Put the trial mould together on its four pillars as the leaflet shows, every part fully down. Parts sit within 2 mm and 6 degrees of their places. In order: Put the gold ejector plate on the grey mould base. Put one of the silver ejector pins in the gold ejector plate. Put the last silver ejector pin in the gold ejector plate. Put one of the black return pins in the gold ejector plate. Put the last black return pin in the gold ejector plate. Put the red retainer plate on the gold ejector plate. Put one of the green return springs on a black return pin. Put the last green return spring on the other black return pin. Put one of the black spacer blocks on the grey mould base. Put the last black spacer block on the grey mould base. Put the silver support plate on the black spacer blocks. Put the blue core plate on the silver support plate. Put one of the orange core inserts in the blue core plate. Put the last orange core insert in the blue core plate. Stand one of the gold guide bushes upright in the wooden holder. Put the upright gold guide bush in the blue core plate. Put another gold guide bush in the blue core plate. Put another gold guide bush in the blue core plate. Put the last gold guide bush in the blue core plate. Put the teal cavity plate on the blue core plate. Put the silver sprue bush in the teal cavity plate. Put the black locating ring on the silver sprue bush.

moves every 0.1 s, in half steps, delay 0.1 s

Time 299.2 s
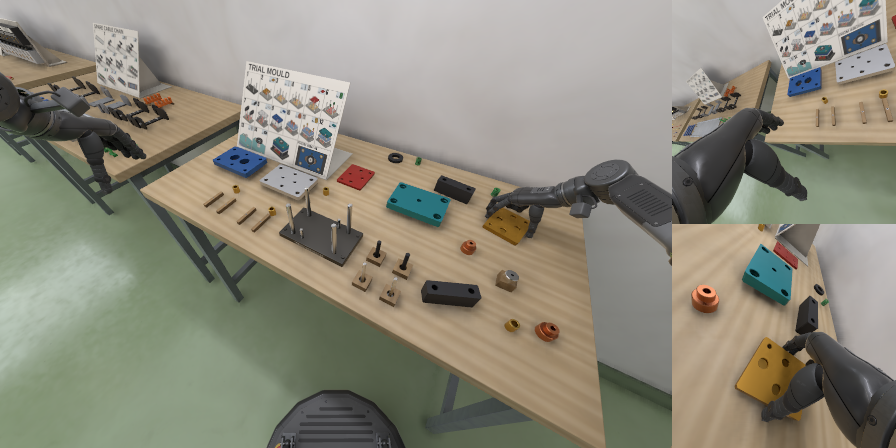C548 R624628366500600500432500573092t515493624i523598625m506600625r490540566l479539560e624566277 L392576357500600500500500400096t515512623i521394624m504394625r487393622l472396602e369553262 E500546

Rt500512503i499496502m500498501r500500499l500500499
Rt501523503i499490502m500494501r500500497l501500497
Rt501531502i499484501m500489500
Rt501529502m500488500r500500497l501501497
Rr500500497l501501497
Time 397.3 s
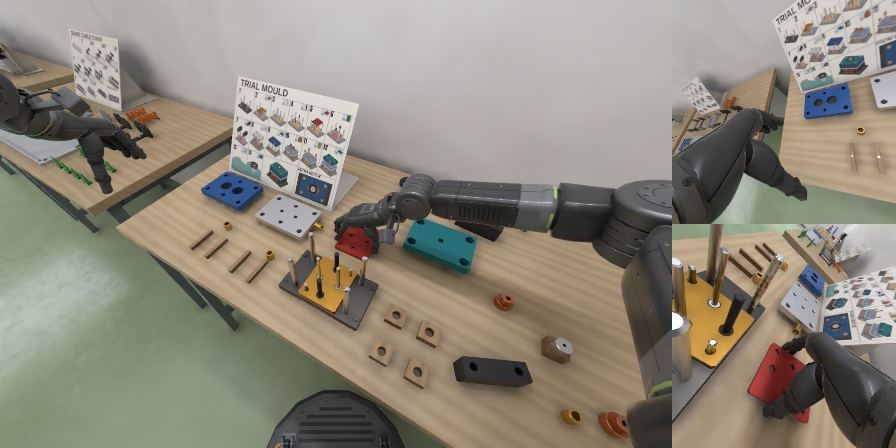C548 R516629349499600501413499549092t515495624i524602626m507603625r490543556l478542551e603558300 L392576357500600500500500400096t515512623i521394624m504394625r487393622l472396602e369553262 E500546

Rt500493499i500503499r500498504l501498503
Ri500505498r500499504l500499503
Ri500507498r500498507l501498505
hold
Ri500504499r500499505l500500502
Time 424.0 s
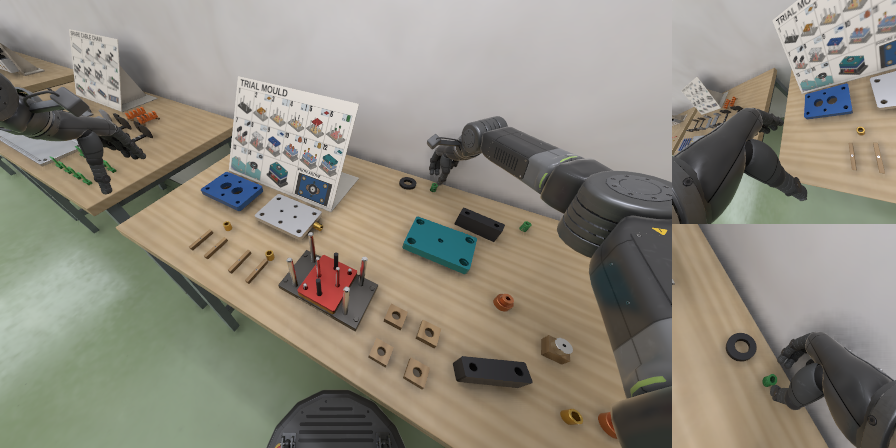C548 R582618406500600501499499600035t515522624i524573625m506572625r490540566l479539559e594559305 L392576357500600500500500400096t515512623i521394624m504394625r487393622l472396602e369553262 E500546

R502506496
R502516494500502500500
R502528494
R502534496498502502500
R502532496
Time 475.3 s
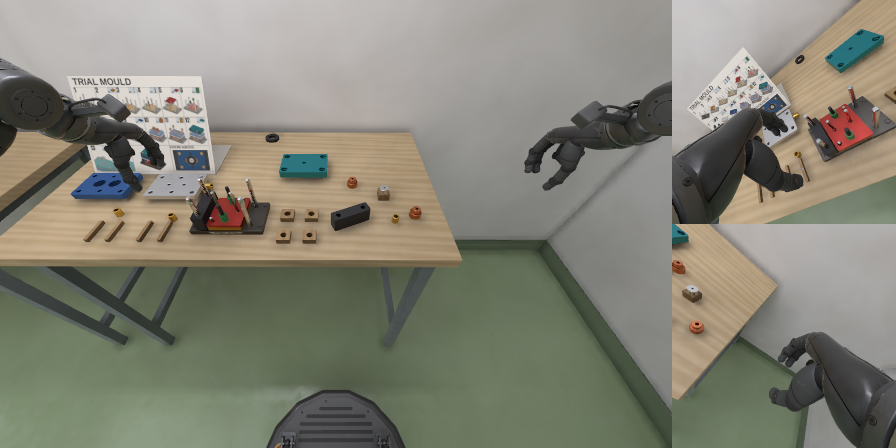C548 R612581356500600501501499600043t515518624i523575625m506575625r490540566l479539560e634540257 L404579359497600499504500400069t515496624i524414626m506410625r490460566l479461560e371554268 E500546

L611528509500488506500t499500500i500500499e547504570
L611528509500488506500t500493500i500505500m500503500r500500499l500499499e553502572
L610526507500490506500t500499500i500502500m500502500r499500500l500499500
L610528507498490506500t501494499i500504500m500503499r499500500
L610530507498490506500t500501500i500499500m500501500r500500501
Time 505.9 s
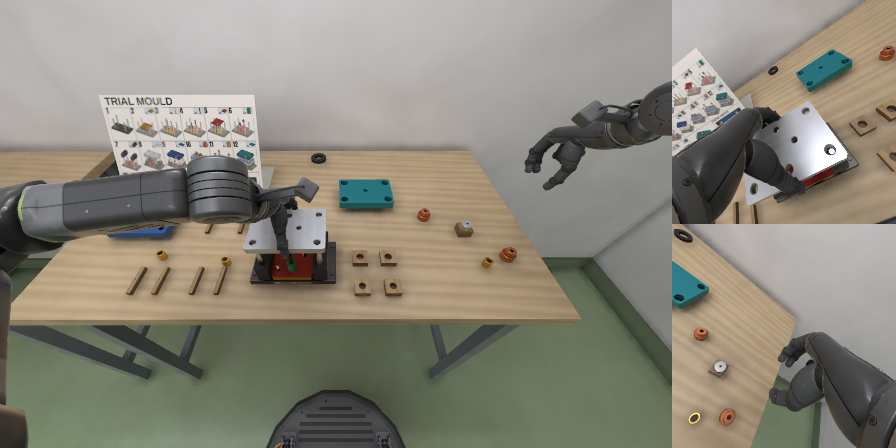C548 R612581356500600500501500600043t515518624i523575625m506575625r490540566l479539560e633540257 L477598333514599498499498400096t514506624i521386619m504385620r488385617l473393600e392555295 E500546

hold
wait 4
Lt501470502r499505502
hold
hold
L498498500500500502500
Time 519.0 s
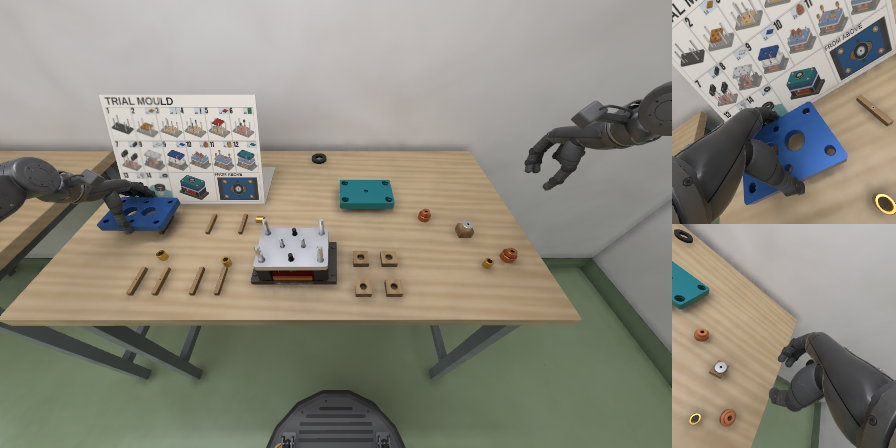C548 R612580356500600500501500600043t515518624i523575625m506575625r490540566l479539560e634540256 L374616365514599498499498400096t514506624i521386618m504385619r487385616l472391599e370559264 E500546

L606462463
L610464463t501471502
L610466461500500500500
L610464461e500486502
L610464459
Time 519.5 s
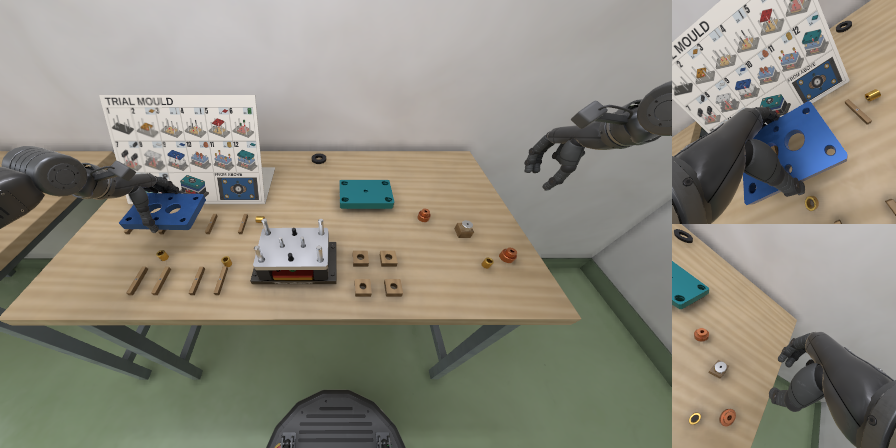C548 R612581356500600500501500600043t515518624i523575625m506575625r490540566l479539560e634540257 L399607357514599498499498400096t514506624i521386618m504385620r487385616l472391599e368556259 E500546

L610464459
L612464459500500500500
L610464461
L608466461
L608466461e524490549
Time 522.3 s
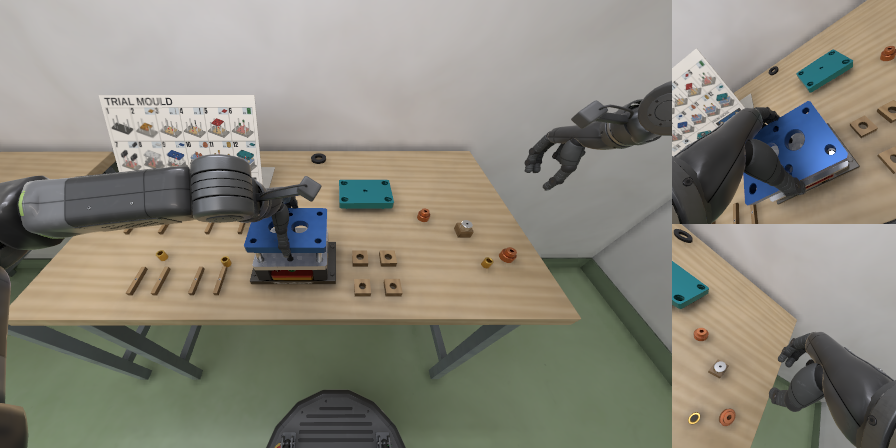C548 R612581356500600500501500600043t515518624i523575625m506575625r490540566l479539560e634540256 L478598333514599498499498400096t515506624i520386618m504386620r487385616l472391599e392554295 E500546

Lt499472502i500518505m501508501r501504502
hold
hold
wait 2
L498496500502498500500
L498500500
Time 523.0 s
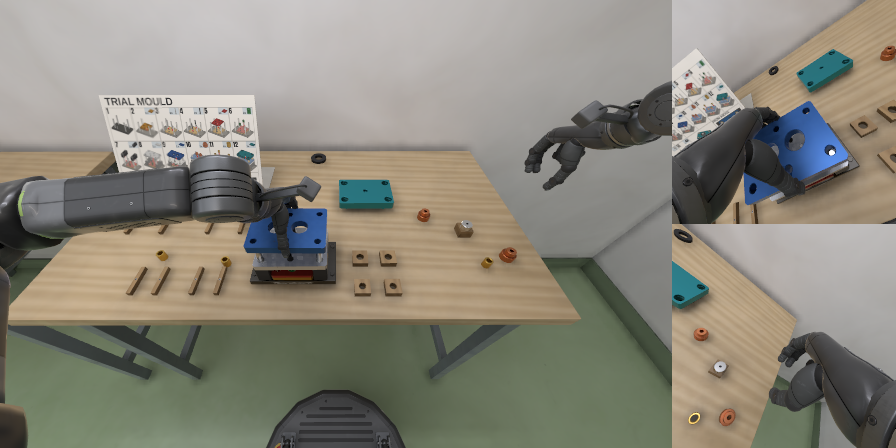C548 R612581356500600500501500600043t515518624i523575625m506575625r490540566l479539560e634540256 L478598333514599498499498400096t514506624i521386619m504386619r487385617l472391599e392554295 E500546

L498506498502498500500
L498510498
L498516498
L498520498
L498522498
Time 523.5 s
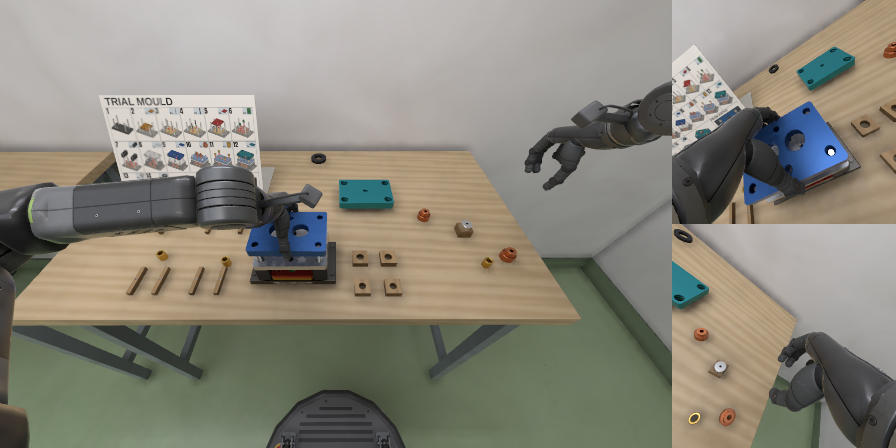C548 R612581356500600500501500600043t515518624i523575625m506575625r490540566l479539560e634540257 L478602333514599499500499400096t514506624i521386619m504386619r487385617l472391599e392555295 E500546

L498522498
L498522498
L496520498
L496518498e498506498
L498512498t501472502r500505502e500502500
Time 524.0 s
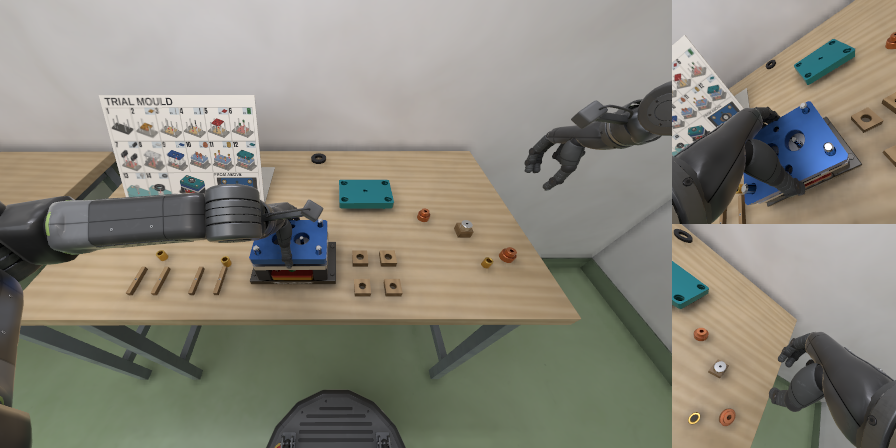C548 R612581356500600500501500600043t515518624i523575625m506575625r490540566l479539560e634540257 L478608333514599499500499400096t514506624i521386619m504386619r487385617l472391599e392559295 E500546

L498504498e500500500
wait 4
L498500498t501486502i500508503m500504501r500502501
Lt499500500i500500501m500500501r500500501
Lt500501499i500499499m500499499r500499499l500499499
Lt500501499i500499498m500498498r500498498l500498498
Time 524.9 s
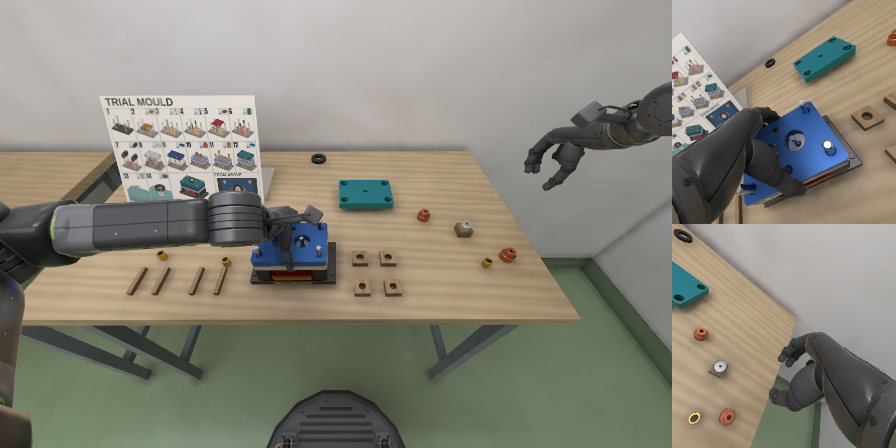C548 R612581356500600500501500600043t515518624i523575625m506575625r490540566l479539560e633540257 L478610334514599499500499400096t514508623i521386619m504386620r487385617l472391599e392560295 E500546

Lt500501499i500498498m500498498r500498498l500497498
Lt500502499i500497498m500497498r500497498l500497498
Lt500513494i500490493m500491494r500492494l499491492
Lt501518492i500492495m500493496l499493494
Lt501516492i500495497
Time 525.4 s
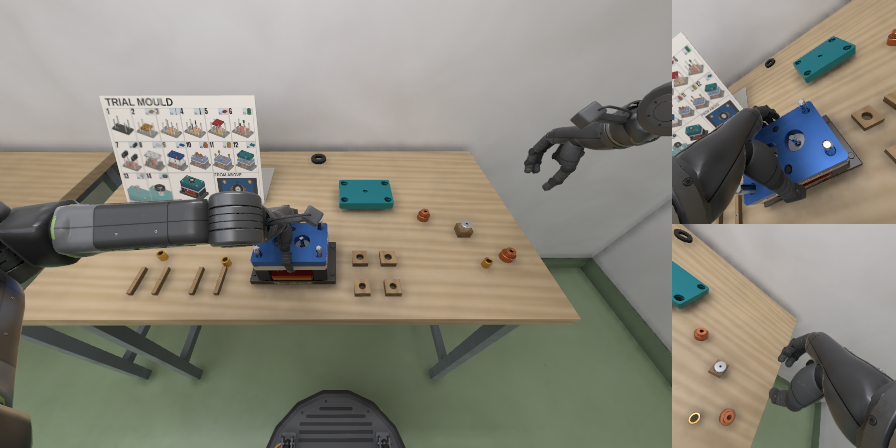C548 R612581356500600500501500600043t515518624i523575625m506575625r490540566l479539560e633540257 L478610334514599499500499400096t515513621i521381615m504381616r487381614l472385595e392560295 E500546

Lt499509495i500500501l499498497
Lt500504497i500501501
Lt500502498l500499499
hold
Lt500501500
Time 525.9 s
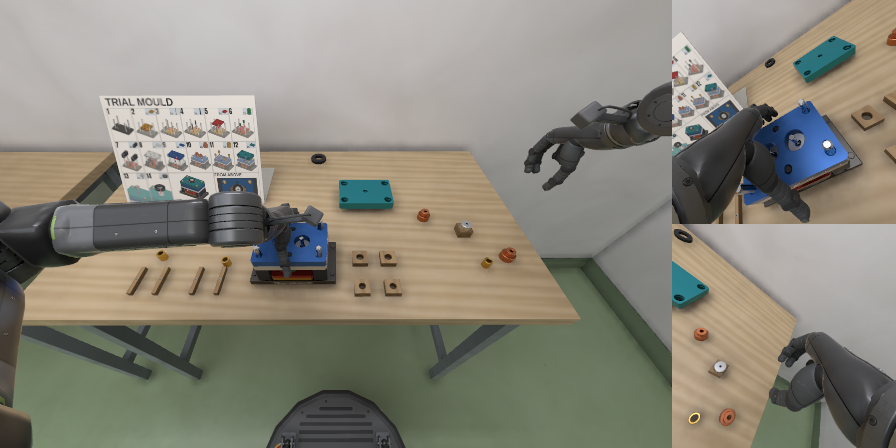C548 R612581356500600500501500600043t515518624i523575625m506575625r490540566l479539560e633540257 L478610334514599499500499400096t515530613i521376612m504376613r487376610l471380589e392560295 E500546

hold
hold
hold
R492502500 L498488498
R482508505 L496476498
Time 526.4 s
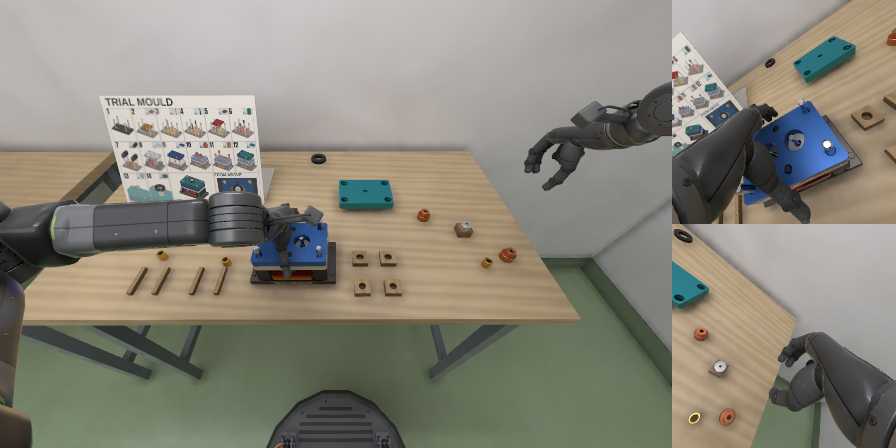C548 R612581356500600501501499600043t515518624i523575625m506575625r490540566l479539560e633540257 L478610334513599499501499400096t515531612i521377612m504376613r487376610l471380589e392560295 E500546

R462520512 L486454503
R445530521 L470438507500500502500
R427544527 L441440517
R417552532 L413454526500500504500e442470447
R413556534 L395468531500500504500e433480433
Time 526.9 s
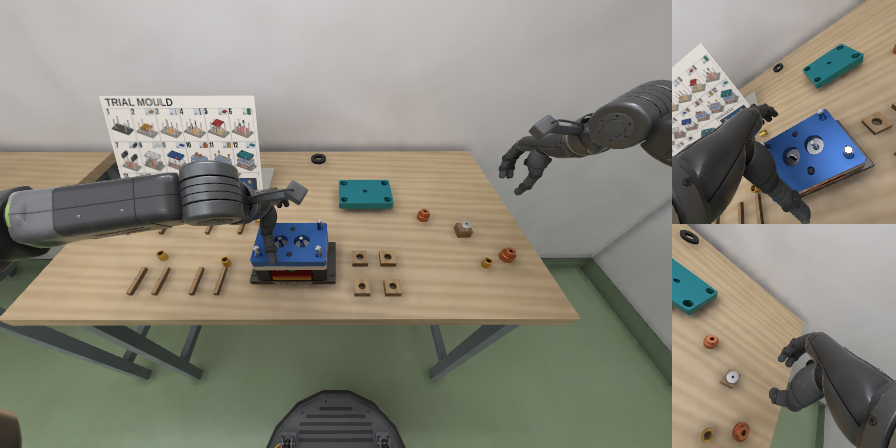C548 R602587360500600500501500600043t515518624i523575625m506575625r490540566l479539560e631539262 L472600335513599499500499400096t515531612i521377612m504376613r487376610l471380589e388555292 E500546

R409554534 L391470533502500504500e439484431
R413556534e463498566 L391474531500500504500e449488432
R413556534e459498568 L391472533500500506500
R415556534e455506570 L391472533500500506500
R417556532e453516568 L393474533502500506500
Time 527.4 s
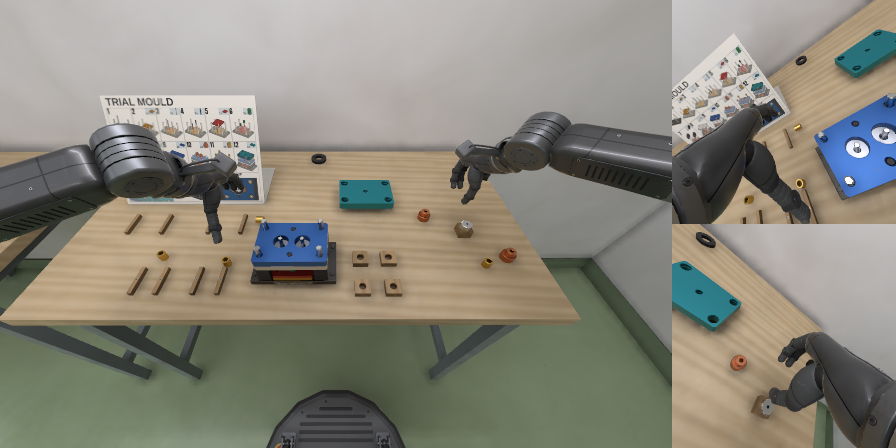C548 R579603369500600500501500600043t515518624i523575625m506575625r490540566l479539560e623538278 L444593343508600499500499400096t515531612i521377612m504376613r487376610l471380589e375551275 E500546

R433552525e459518556 L393472533
R453550516500500502500e468518542 L393474531500500506500
R476536507 L393472531
R492522502 L395472531502500506500
L395474531502500506500
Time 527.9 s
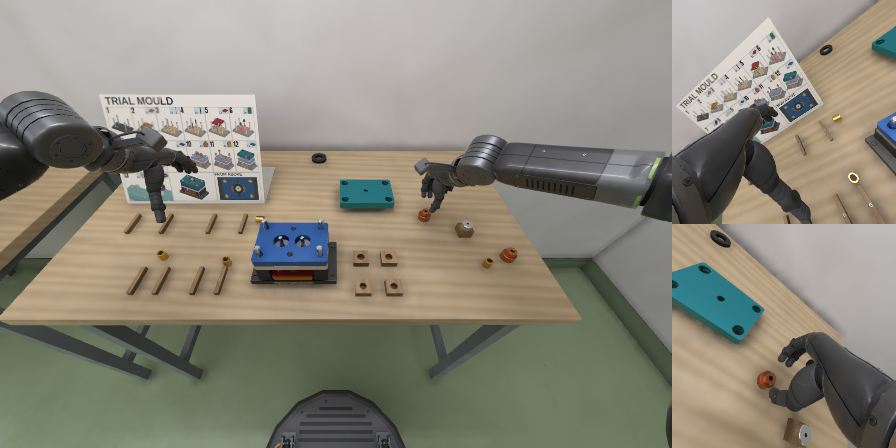C548 R566615373500600500501500600043t515518624i523575625m506575625r490540566l479539560e614542290 L417586351505600500500500400096t515531612i521377612m504376613r487376610l471380589e370550263 E500546

L397474531502500506500
L409476528500500504500
L427480521500500504500
L451486514
L472490507
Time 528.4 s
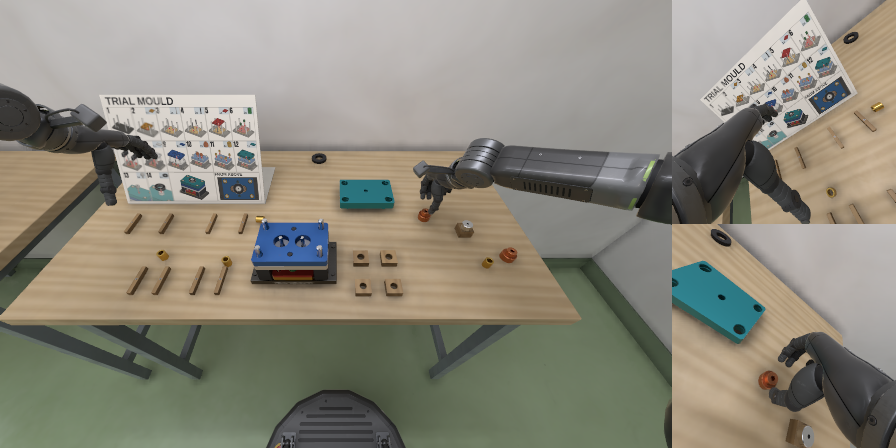C548 R566616374500600500501500600043t515518624i523575625m506575625r490540566l479539560e614543290 L394581357501600500500500400096t515531612i521377612m504376613r487376610l471380589e368550260 E500546

L490494502502500502500
R502498498
hold
hold
hold
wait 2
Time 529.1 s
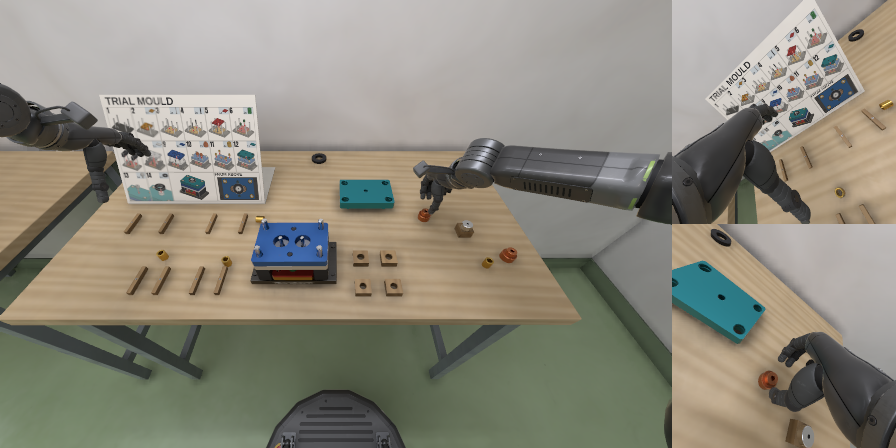C548 R566616374500600500501500600043t515518624i523575625m506575625r490540566l479539560e614543290 L392581358500600501500501400096t515531612i521377612m504376613r487376610l471380589e368550260 E500546

R504498498 L504496496
L506496496
hold
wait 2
R502506498
R502514498
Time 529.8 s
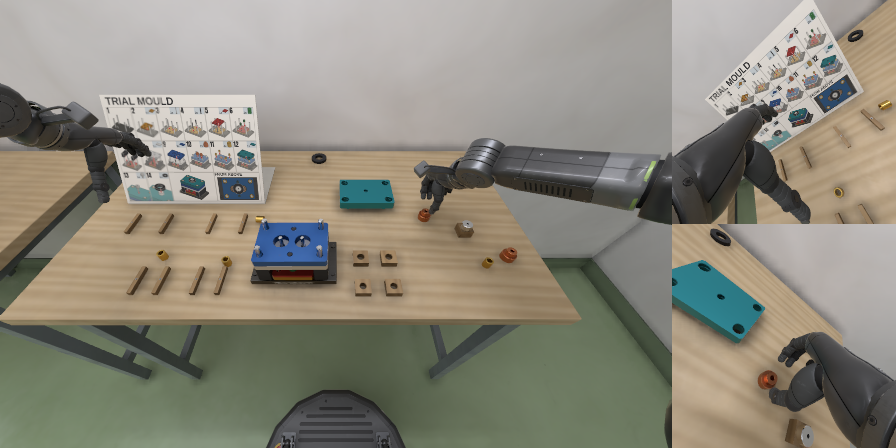C548 R566616374500600500501500600043t515518624i523575625m506575625r490540566l479539560e614543290 L392581357500600501500501400096t515531612i521377612m504376613r487376610l471380589e368550260 E500546

R502526498500500498500
R502532500
R502530498
R502520498
hold
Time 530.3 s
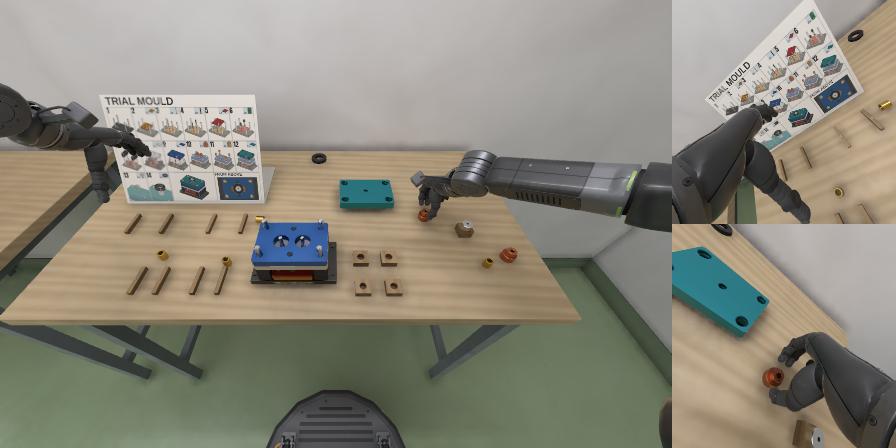C548 R567622374501600500501500600043t515518624i523575625m506575625r490540566l479539560e613546291 L392581357500600501500501400096t515531612i521377612m504376613r487376610l471380589e368550260 E500546

hold
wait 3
Rt500505500i500496500m501495500
hold
Rt500505500i500496500m500495500
Rt500504500i500496500m500495500
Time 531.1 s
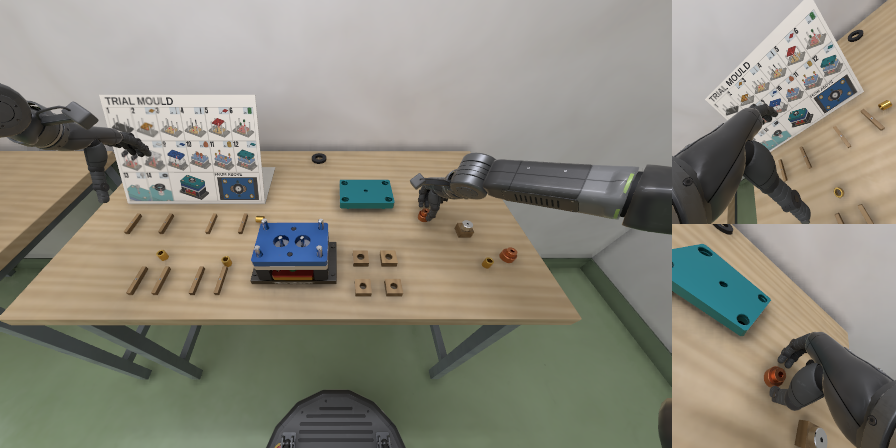C548 R567623374501600500501500600036t515521624i523572625m507572625r490540566l479539560e613547291 L392581357500600501500501400096t515531612i521377612m504376613r487376610l471380589e368550260 E500546

Rt500504500i500496500m500495500
Rt500504500i500496500m500495500
Rt500504500i500496500m500495500
Rt500504500i500496500m500495500
Rt500505500i500496500m500495500
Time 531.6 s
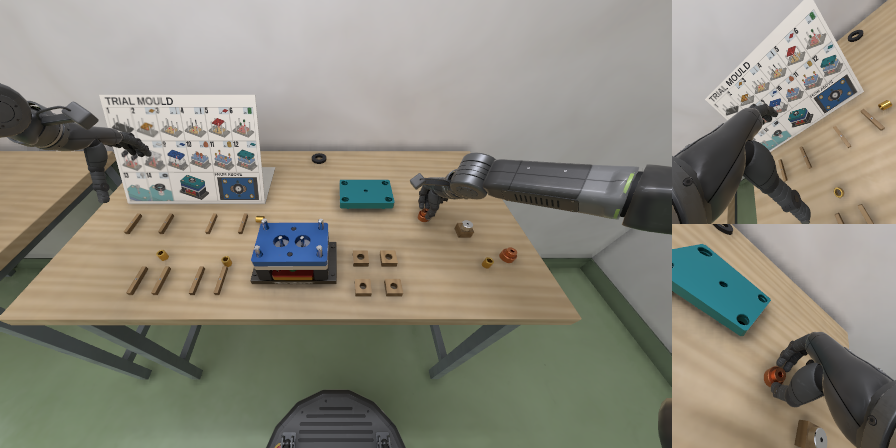C548 R567623374501600500501500600025t515526624i523567625m506565625r490540566l479539560e613547291 L392581357500600501500501400096t515531612i521377612m504376613r487376610l471380589e368550260 E500546

Rt500505500i500496500m500494500
Rt499500500i500495500m500500499
Rt500502499i500499500m500498499
Rt500508498i500498499m500496498r500500499l500500499
Rt501514496i499497498m499493498r500500497l500500497
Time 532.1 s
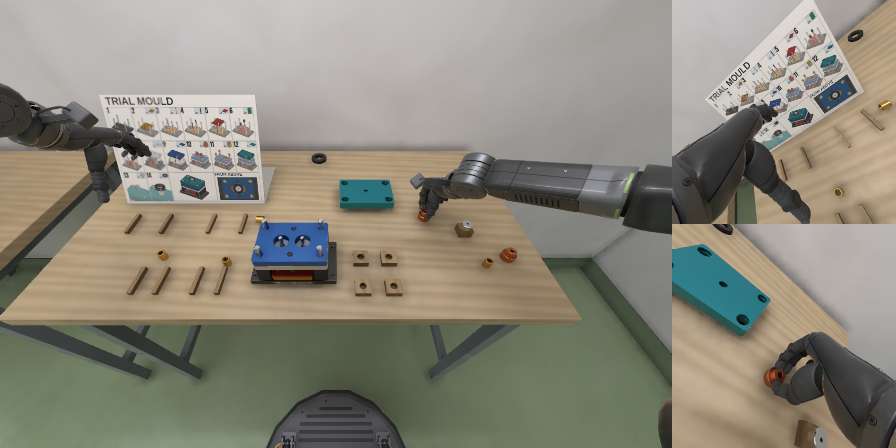C548 R567623374501600500501500600018t515528625i524562626m507561625r490540566l479539560e613546291 L392581357500600501500501400096t515531612i521377612m504376613r487376610l471380589e368550260 E500546

Rt501512497m499494498l501500497
Ri499496499r500500497
Rr500500497l501501497
hold
Rr500500497l500500498
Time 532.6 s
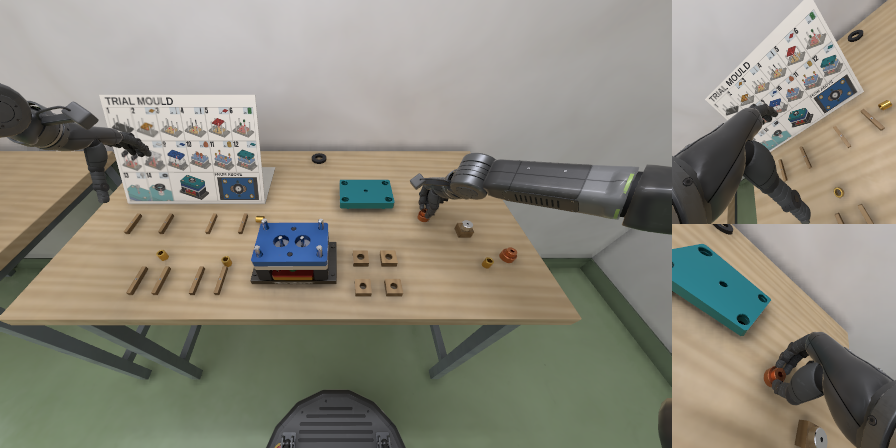C548 R567623374501600500501500600016t515531624i523563625m506560626r490540562l479539556e613547291 L392581357500600501500501400096t515531612i521377612m504376613r487376610l471380589e368550260 E500546

Rr500500497l500500498
R500488498
R500476498r500501497l500501498
R492448496e502470494
R477428489
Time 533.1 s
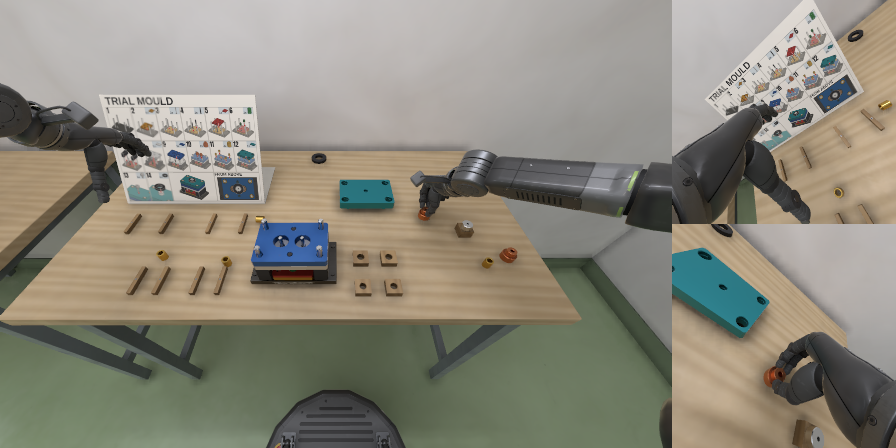C548 R566621373501600500501500600016t515531624i523563625m506560626r490541558l479540553e613546291 L392581357500600501500501400096t515531612i521377612m504376613r487376610l471380589e368550260 E500546

R447422478t500511497i499495498r499501499l500501499
R418436468t500512496i499494498m500494497 L500498498
R398450463t501514496i499493498m500493497r500501499e467466524
R392458461r500502499l500501499e459470530
R392464459t501514496e453470532
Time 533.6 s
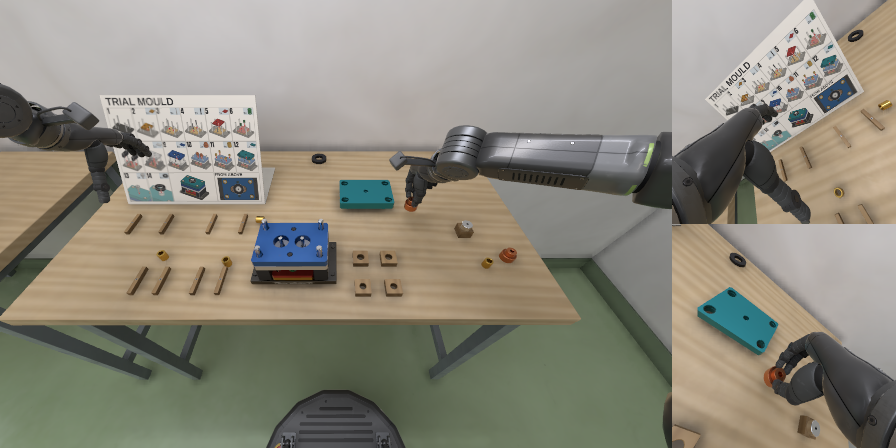C548 R550606367501600500501500600015t515531624i523562625m506560625r490542556l478541551e610538292 L392581358500600501500501400096t515531612i521377612m504376613r487376610l471380589e368550260 E500546

R392464457e448474534
R392466457e442472535
R390466457500498502500e434472535
R392464459e427470533
R392464459
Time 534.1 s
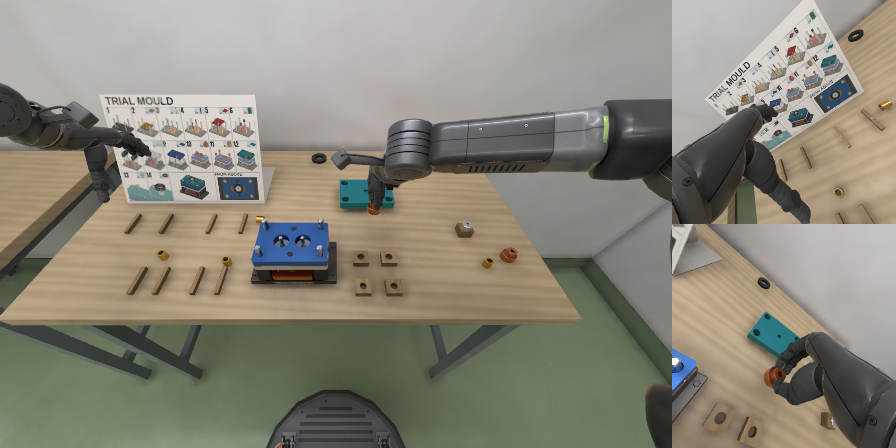C548 R523598356500600500500500600015t515531624i523562625m506560625r490543556l478542551e596531300 L392581358500600501500501400096t515531612i521377612m504376613r487376610l471380589e368550260 E500546

R392464457
R392466457
R392464457e407476522
R392464459e403474516
R392464459e398474511
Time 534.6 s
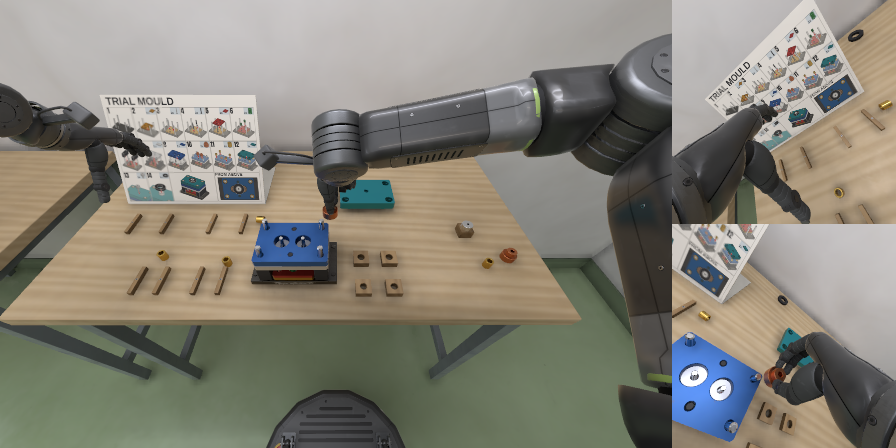C548 R497590345500600500500500600015t515531624i523562625m506560625r490543556l478542551e576525306 L392581358500600501500501400096t515531612i521377612m504376613r487376610l471380589e369550260 E500546

R396472459e400482507
R408492462e406498506
R425518469e422514508
R451540480e447534512
R477548489e473552517
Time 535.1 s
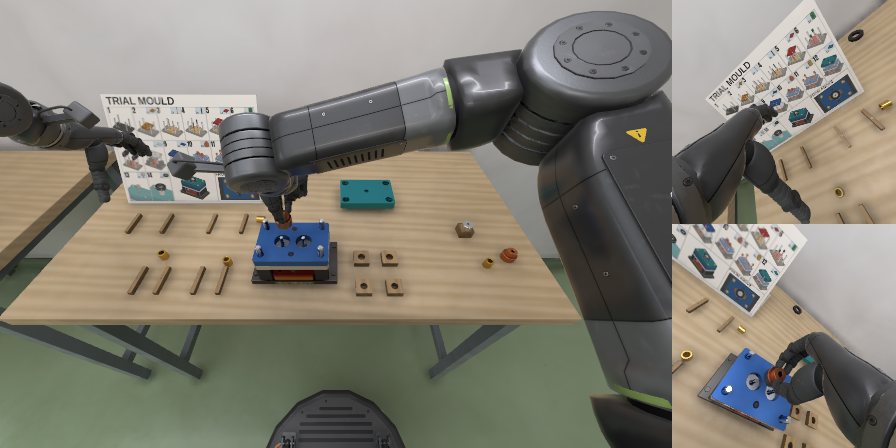C548 R474588336500600500500500600015t515531624i523562625m506560625r490543556l478542551e554522308 L393581358500600501500501400096t515531612i521377612m504376613r487376610l471380589e369550260 E500546

R496540496e491552516
R502524498e494536510
R502510498e496520506 Le498494500
hold
hold
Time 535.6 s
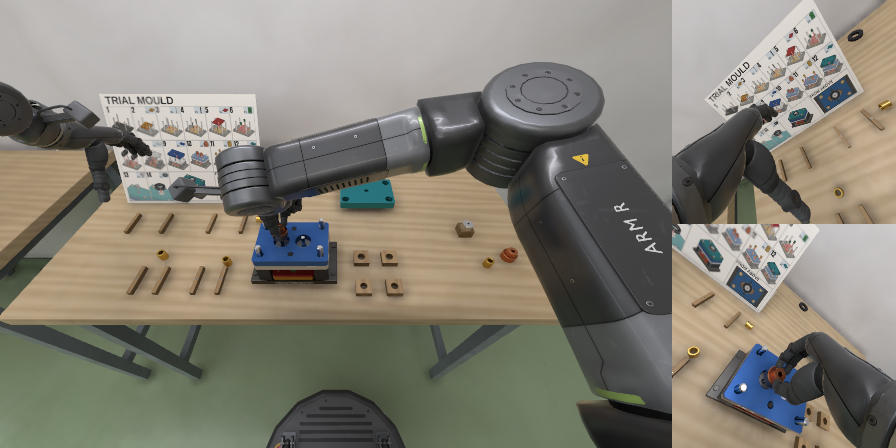C548 R472596335500600500500500600015t515531624i523562625m506560625r490543556l478542551e551532311 L393581358500600501500501400096t515531612i521377612m504376613r487376610l471380589e369550260 E500546

hold
hold
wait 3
R504500496502500500500
R504504496504500500500e500516504
R504510498e498526506
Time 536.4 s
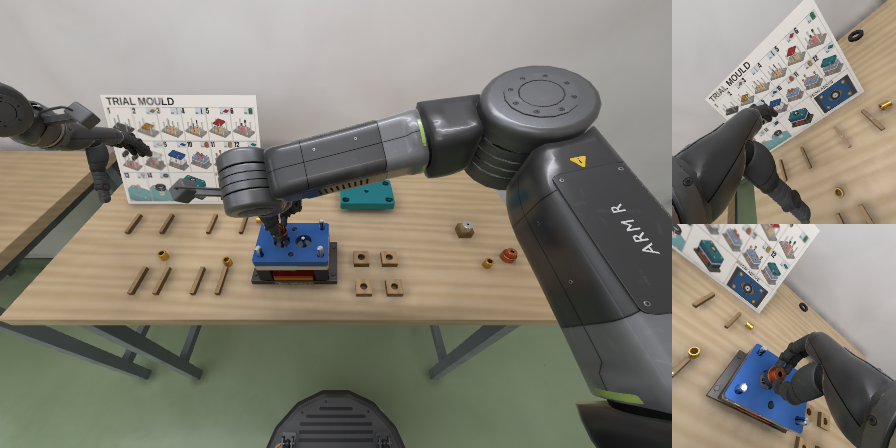C548 R472596335500600500500500600015t515531624i523562625m506560625r490543556l478542551e551532311 L393581358500600501500501400096t515531612i521377612m504376613r487376610l471380589e369549260 E500546

R502516498e500530508
R502524498e498532506
R502530498e496538506
R502526498e498540506
R502518498e498532504
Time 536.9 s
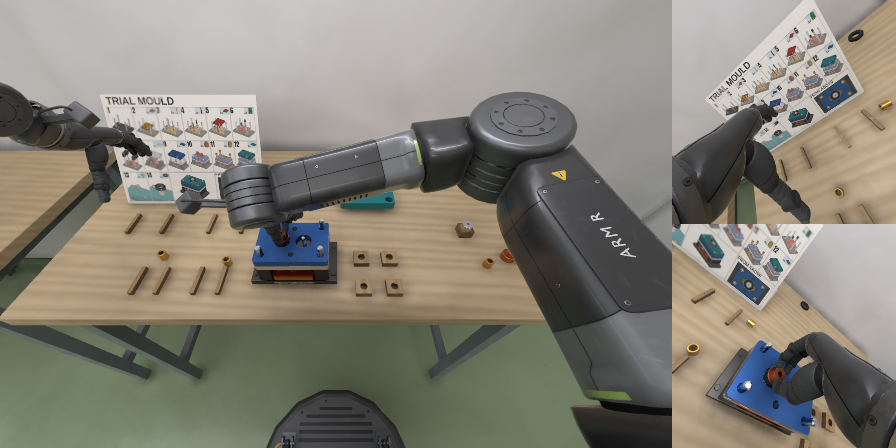C548 R472602335500600502500498600015t515531624i523562625m506560625r490543556l478542551e551540312 L393581358500600501500501400096t515531612i521377612m504376613r487376610l471380589e369549260 E500546

R504512498e496520502
Re496506500
hold
hold
R502496498
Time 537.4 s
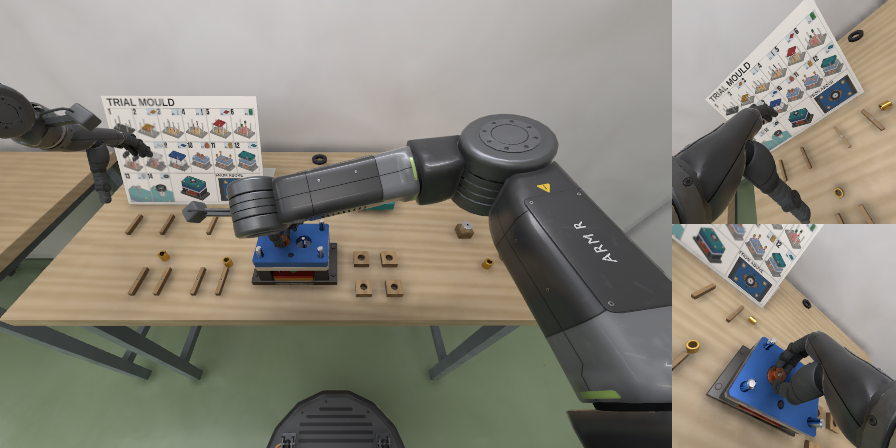C548 R472605335500600502500498600015t515531624i523562625m506560625r490543556l478542551e551545313 L393581358500600501500501400096t515531612i521377612m504376613r487376610l471380589e369549260 E500546

hold
hold
R502498498t500507498i499496499m500497499
Rt500499500i500499500m500499500
Ri500501500m500501500
Rt500499500i500502500m500502500
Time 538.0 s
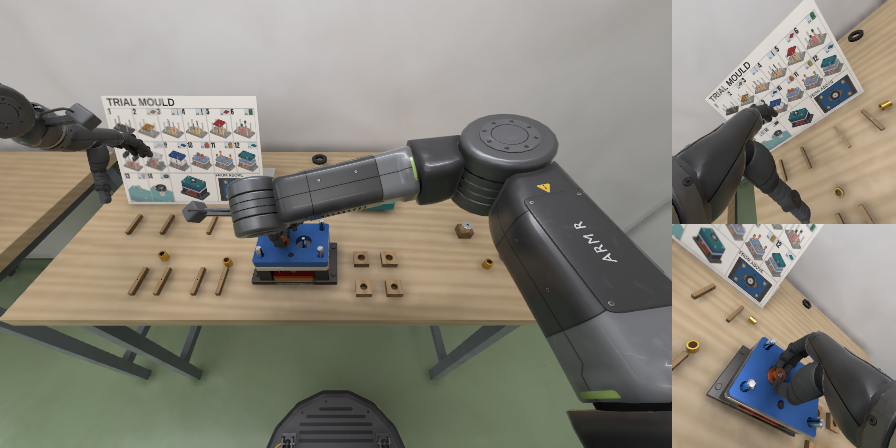C548 R472605335500600502500498600017t515530624i523562625m506561626r490543556l478542551e551545313 L393581358500600501500501400096t515531612i521377612m504376613r487376610l471380589e369549260 E500546

Rt500499500i500503500m500503500
Rt500498500i500503500m500503500
Rt500492500i500507500m500509500r500498504l500498503
Rt500494500r500499503l500499503
Rr500498507l501498506
Rr500500504l501499503
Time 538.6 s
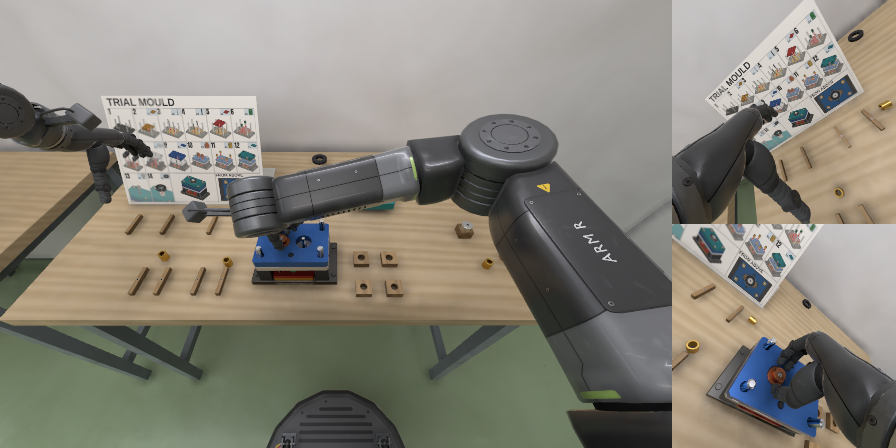C548 R472605335500600502500498600032t515523624i523570625m506570626r490542558l478541553e551545313 L393581358500600501500501400096t515531612i521377612m504376613r487376610l471380589e369549260 E500546

Rr500500504
Rr500500502l500500502
Rr500500502
Rr500500502
Rr500499501l500500502
Rr500499501
Rr500499501
R502496498t500498500i500503500m500503499
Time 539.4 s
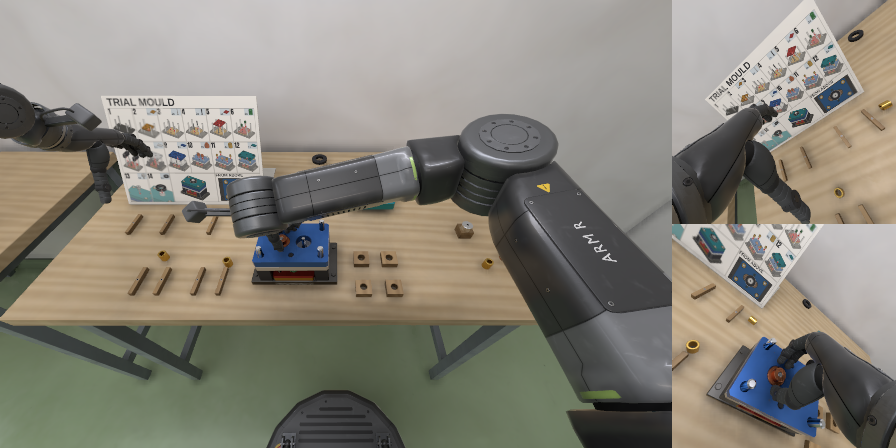C548 R472605335500600502500498600034t515522624i523571625m506571626r490540565l478540559e551545313 L393581358500600501500501400096t515531612i521377612m504376613r487376610l471380589e369549260 E500546

R502488498t500496500i500504500m500504499l501499500
R504476498
R510454498
R520436497500496500500
R552438498500486500500
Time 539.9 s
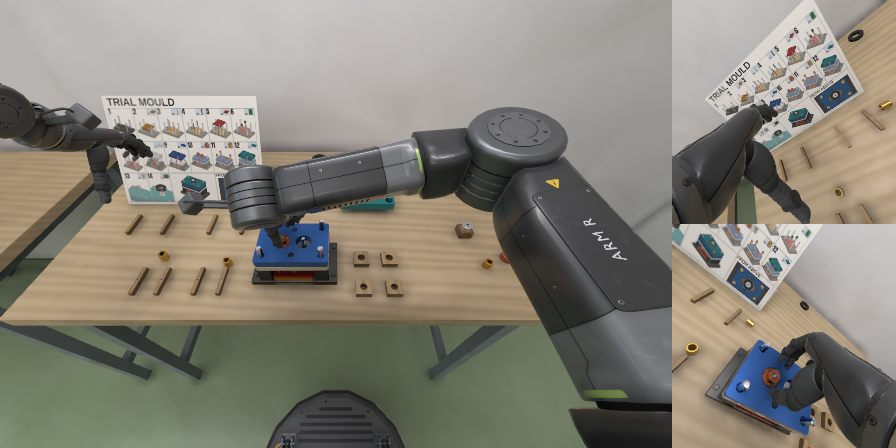C548 R473600335500600502500498600042t515518624i524575625m506575625r490540566l479539559e552543313 L393581358500600501500501400096t515531612i521377612m504376613r487376610l471380589e369549260 E500546

R584456496500478500500
R608484497500472500500e627490482
R614502497500470500500e633502472
R616514497498470500500e634514462
R614514495498470500500e632518450 Le500500500
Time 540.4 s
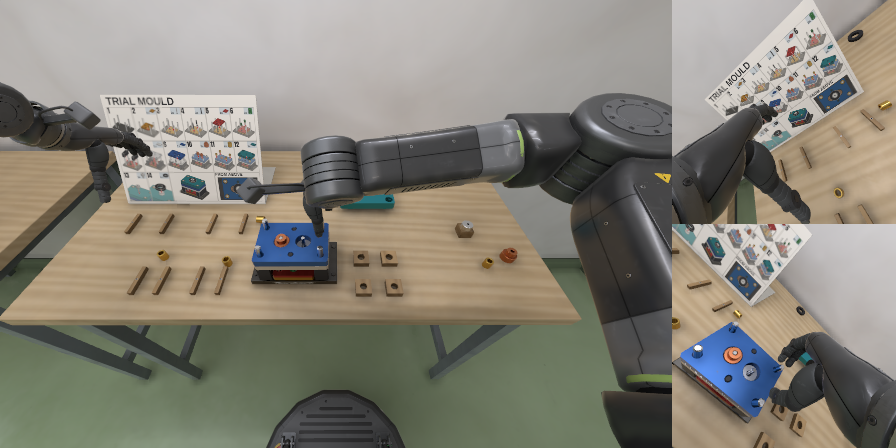C548 R495593336500600502480498598042t515518624i524575625m506575625r490540566l479539559e577538310 L393581358500600501500501400096t515531612i521377612m504376613r487376610l471380589e369549260 E500546

R616514495498468500500e631520436
R614512497500468500500e621520426
R618518497500470500500e614524417
R616516497500470500500e600518411
R616514497500470500500
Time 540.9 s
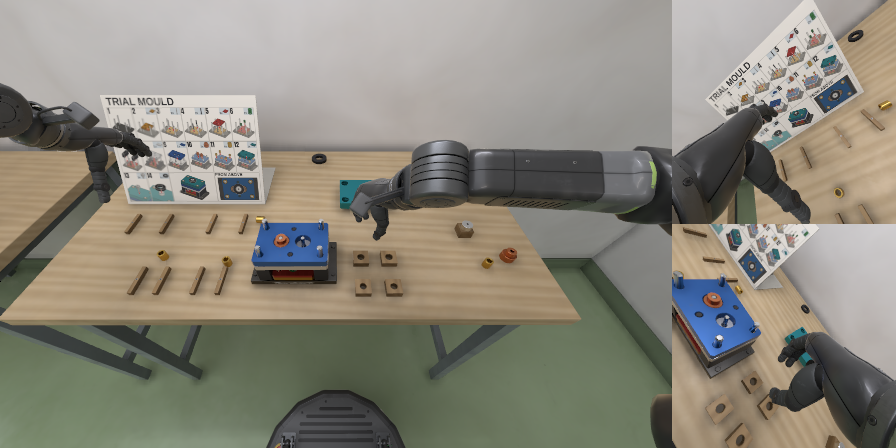C548 R520597336499600501457498590042t515518624i524575625m506575625r490540566l479539559e608543295 L392581358500600501500501400096t515531612i521377612m504376613r487376610l471380589e368549260 E500546

R614512497500470498500
R616514497500470498500
R616514497500468500500
R616514497500468500500
R616514497500468500500
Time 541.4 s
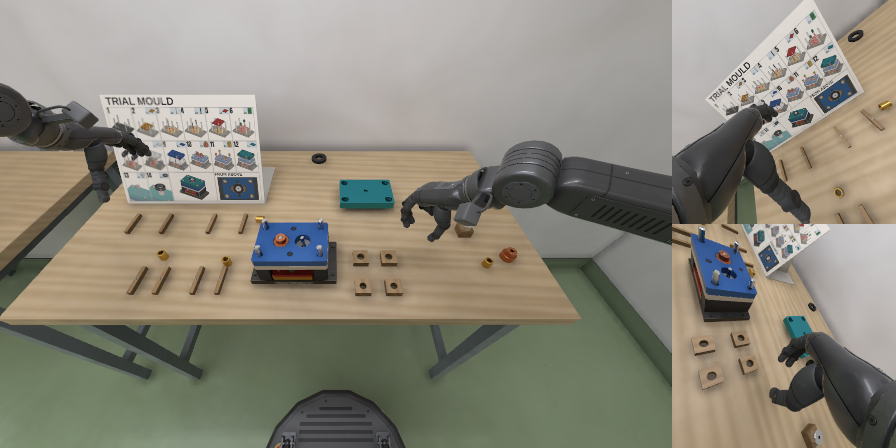C548 R550601337499600501433499574042t515518624i524575625m506575625r490540566l479539559e628548273 L392581358500600501500501400096t515531612i521377612m504376613r487376610l471380589e368549260 E500546

R616514499500468498500
R616516499500468498500
R614516497500468498500e512504463
R614514497500470500500
R612512499500470500500
